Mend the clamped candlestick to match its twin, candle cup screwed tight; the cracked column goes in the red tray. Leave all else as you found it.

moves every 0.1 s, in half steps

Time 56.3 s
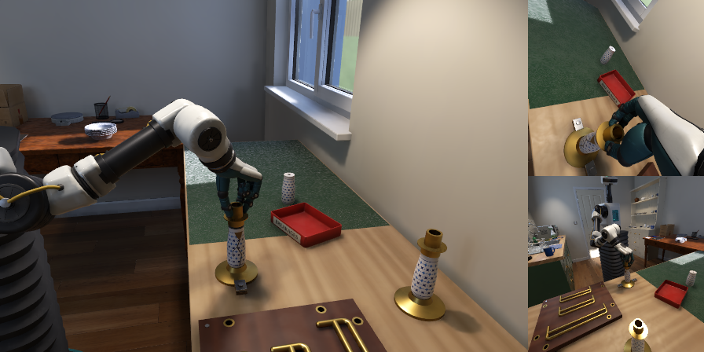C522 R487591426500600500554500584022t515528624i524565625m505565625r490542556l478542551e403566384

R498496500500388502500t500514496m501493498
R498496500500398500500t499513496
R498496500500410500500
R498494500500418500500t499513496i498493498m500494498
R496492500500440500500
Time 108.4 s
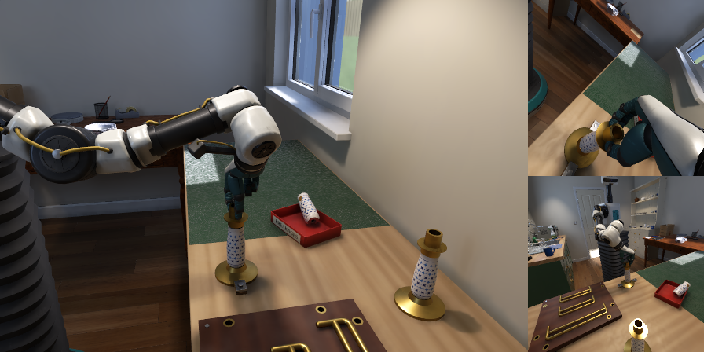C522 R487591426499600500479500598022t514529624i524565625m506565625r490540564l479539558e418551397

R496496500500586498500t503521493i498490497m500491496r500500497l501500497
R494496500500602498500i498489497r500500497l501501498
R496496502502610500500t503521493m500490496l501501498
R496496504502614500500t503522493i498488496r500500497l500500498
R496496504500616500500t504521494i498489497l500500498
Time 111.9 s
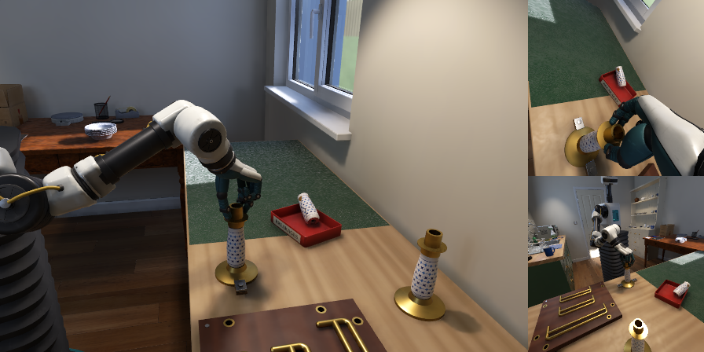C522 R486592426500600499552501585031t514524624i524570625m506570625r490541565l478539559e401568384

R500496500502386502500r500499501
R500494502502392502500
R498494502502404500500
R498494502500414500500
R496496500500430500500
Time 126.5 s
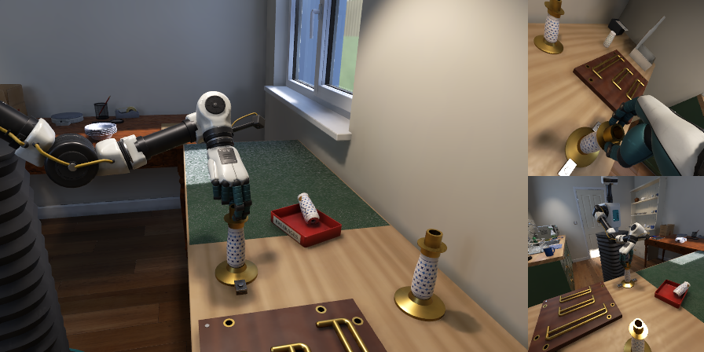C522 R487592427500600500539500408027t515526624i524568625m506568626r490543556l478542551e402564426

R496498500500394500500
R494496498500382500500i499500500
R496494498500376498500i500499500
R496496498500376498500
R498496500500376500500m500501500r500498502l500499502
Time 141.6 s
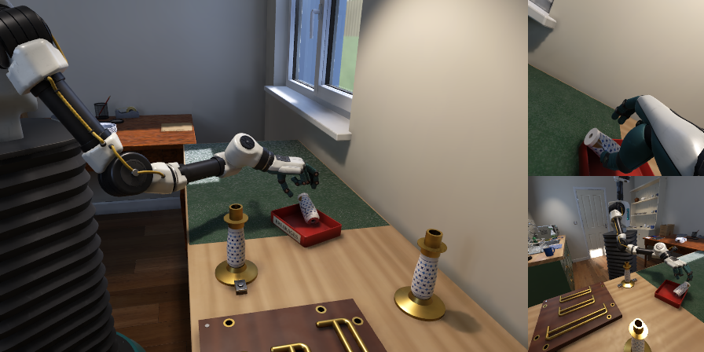C522 R530610496542590513590457506056t515511624i524582625m506582625r490540566l478539560e423577441

R512558490
R514548500
R514534504
R510524504
R504512502
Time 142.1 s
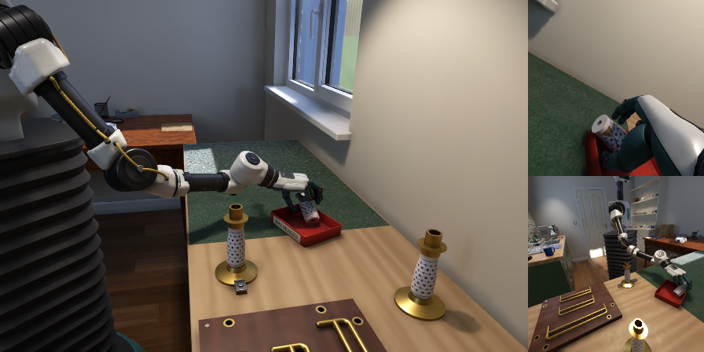C522 R534621495542590513590457506056t515511624i524582625m506582625r490540566l478539560e425576444

R502504502
hold
R498498500
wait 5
R496494502
hold
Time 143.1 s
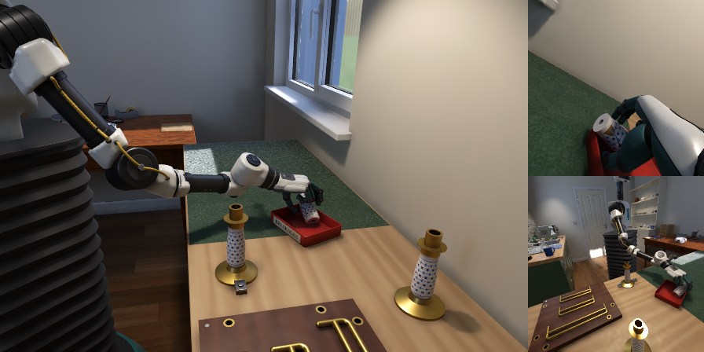C522 R534622495542590513590457506056t515511624i524582625m506582625r490540566l478539560e425576445

hold
hold
Rt500506500i500494500m500494500
Rt500512500i500488500m500488500
Ri500488500m500488500
Rt500511500i500488500m500488500
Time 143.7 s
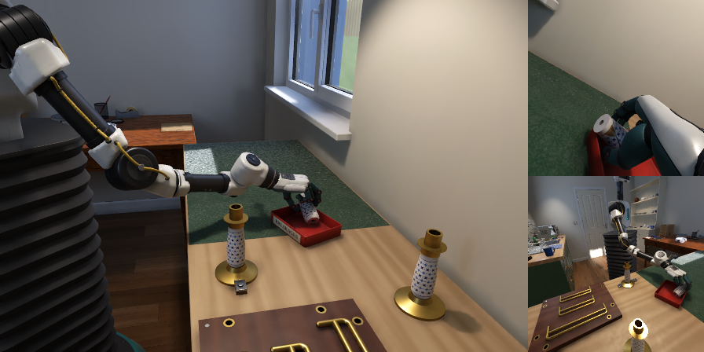C522 R534621496542590513590457506037t515521624i524572625m506573626r490540566l478539560e425576445

Rt500505500i500498500m500501499
Rt500506498i500498499m500496498r500500499l501501499
Rt501515496i499494498m500491496r500500497l501501498
Rt502521494i499489497m500487496l501500497
Rr500500497l501500497
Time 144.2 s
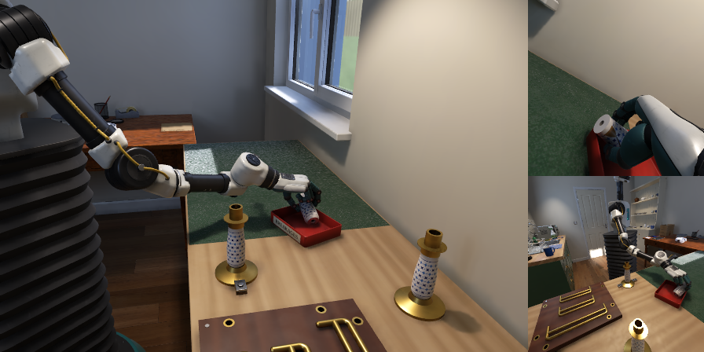C522 R534622496542590513590457506033t515523624i524570625m506572625r490540564l479539558e425576445

R496490496t502521494i499489497m499486496r500500497
R496486492r500500497l500500498
R494482486494500504500r500500497l500500498
R492482480484498510500t501522494i498490498r500500497l500500498
R490486474470492516500
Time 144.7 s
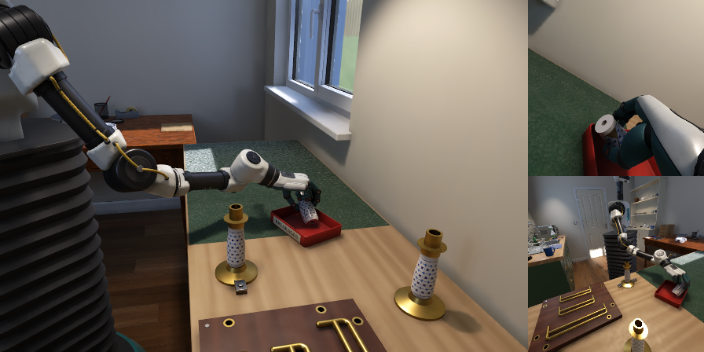C522 R533620493539592509592461508032t516523624i524569625m506571625r490540559l479539554e425576443

R488494470458488520500m500488496r500501498l500501498
R486498468452484520500
R486502470452484520500
R490502476460486514500r499501499l500501499
R492500486472490508500
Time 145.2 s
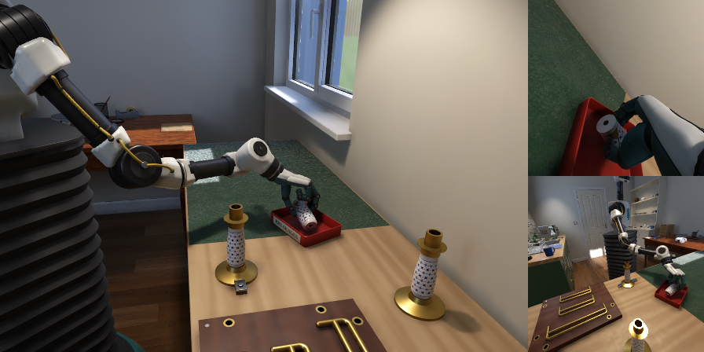C522 R530621485524595479594483529032t516523624i523569625m506571625r490541557l479541552e427574445

R494498492486494504500
Rt500522494r500501499l500501499
hold
hold
R496500502490500496500
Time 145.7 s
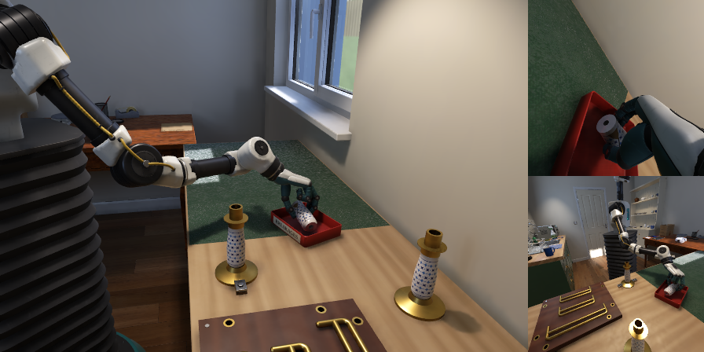C522 R530621484523594474594487533032t516523624i523569625m506571625r490542556l478542551e428574446

R496508504482500494500
R494518504478500492500
R496520502478500490500
R496516502484500494500
R496506502
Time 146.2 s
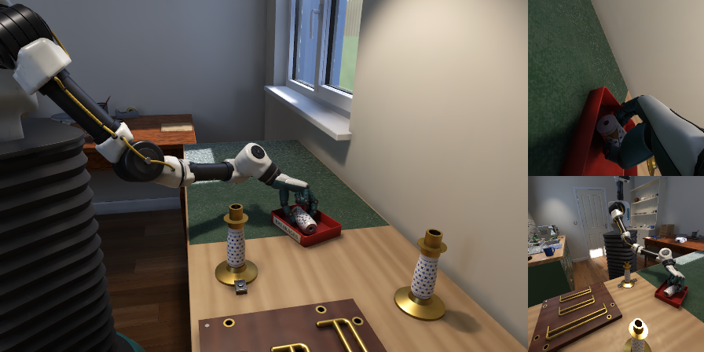C522 R530626484527587459593487535032t516523624i523569625m506571625r490542556l478542551e427573453

R496500500
Rt499522494
hold
hold
R498498498t500511497i500496499m500494498
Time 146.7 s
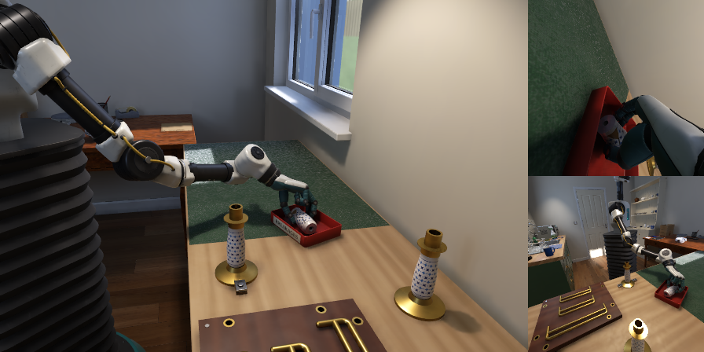C522 R529626484527587459593487535032t515523624i523569625m506571625r490542556l478542551e427573453

Rt501500500i500501500m500499500
R498496498t501498500i500502500m500502500
Rt501496500i500504500m500504500
Rt500491500i500510500m500510500r500499502l500499501
Rr500497503l501497503
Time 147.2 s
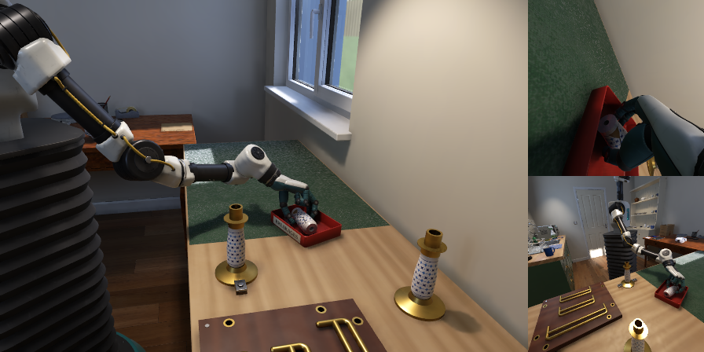C522 R530626484527587459593487535043t516517624i523574625m506576626r490542556l478542551e427573453

Rt499495500m500505500r500498506l500499504
Rl500499503
Ri500501500r500500503l501499506
Rr500500502
Rr500500502
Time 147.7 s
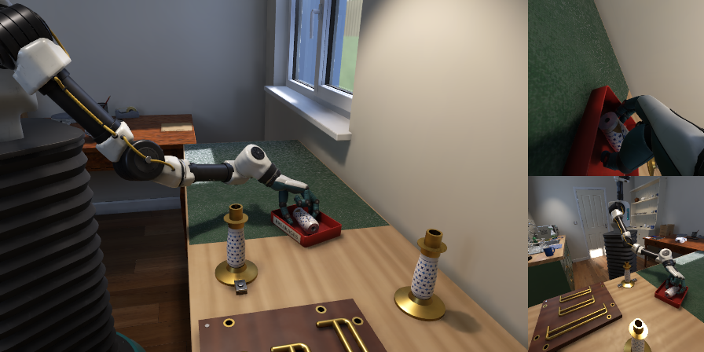C522 R530626484527587459593487535053t515512624i523580625m506582626r490540563l479539558e427573453

Rr500500502
R496492502r500500502
R494486506r500500502
R490474510
R484460516
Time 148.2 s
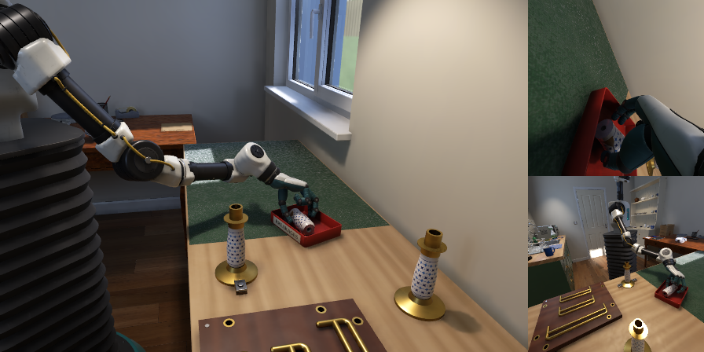C522 R529625485527587459593487535054t515512624i523580625m506582626r490540566l479539559e426574453

R476444516506502498500
R464430512514504498500
R452418502524508496500
R440408490534512492500
R432406483540516490500
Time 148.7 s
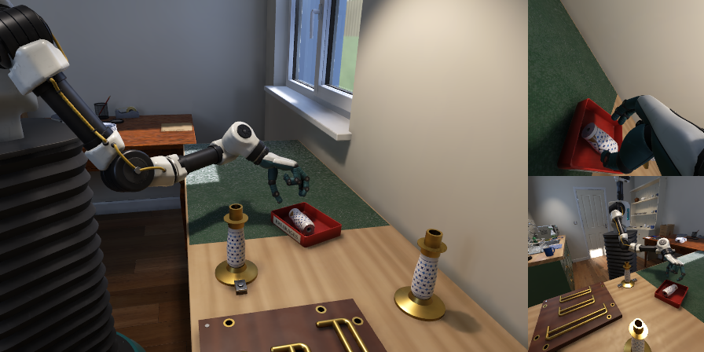C522 R520608487529591471594479528054t515512624i523580625m506582626r490540566l479539559e421578444

R428410481542514490500
R438422482538512490500
R452442486528508492500
R472464492516506494500
R486484498
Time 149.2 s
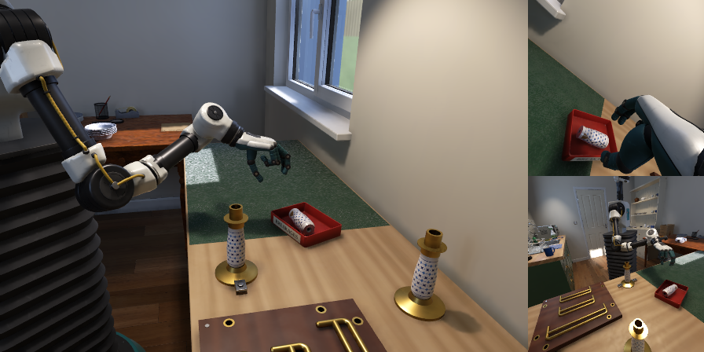C522 R507592484535593494593466512054t515512624i523580625m506582626r490540566l479539559e416581428

R496494500502502500500
hold
hold
hold
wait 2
R498498502
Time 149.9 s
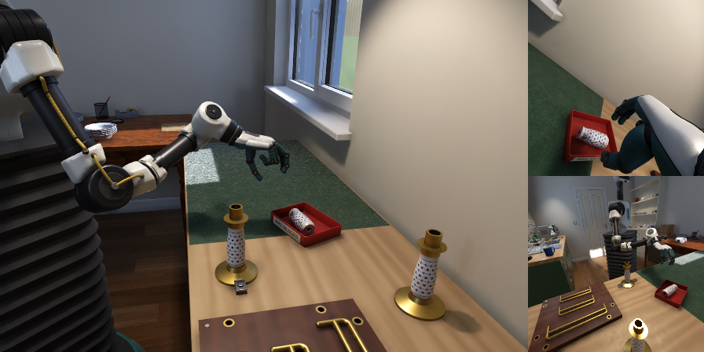C522 R507591484535594494593466511054t515512624i523580625m506582626r490540566l479539559e416581428

hold
hold
hold
hold
hold
